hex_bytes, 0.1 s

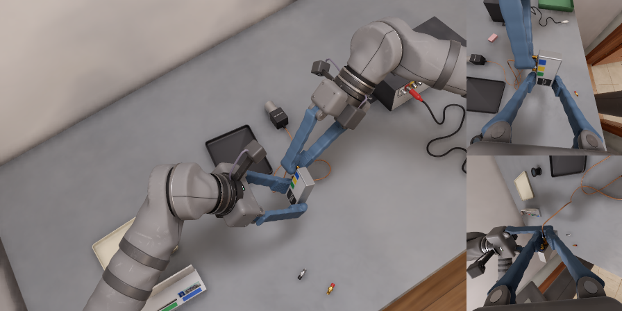R -2 792 449, -62 63 -47, 60 76 23, 7. L -13 827 402, 64 72 26, 37 1 -93, 37. Camera 967, -12 85 51, 99 14 0

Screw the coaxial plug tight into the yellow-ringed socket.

8017F38006F57F6831F648008027D68006F1804D64
